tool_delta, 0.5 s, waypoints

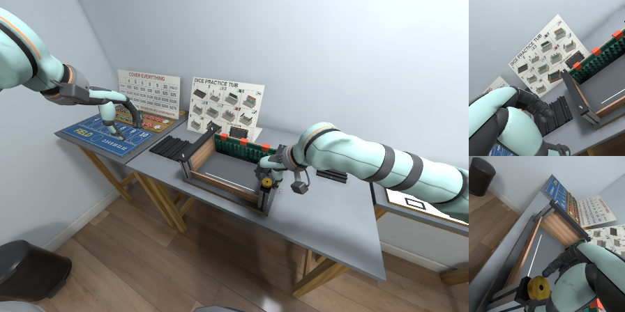R 83 366 291, 0 100 2, -75 -2 66, 23, tips 13 15 104, 13 64 105, 5 37 60. L -256 194 317, 0 100 0, -20 0 -98, 40, tips 13 -13 105, 20 -65 106, 6 -66 106. Base. Camera 517, -2 67 74, 100 3 0

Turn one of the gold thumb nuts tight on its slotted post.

R514519500502502494493t500502500i499500500m500499502 L500500500500500500501t500500500i500500500 B500500500
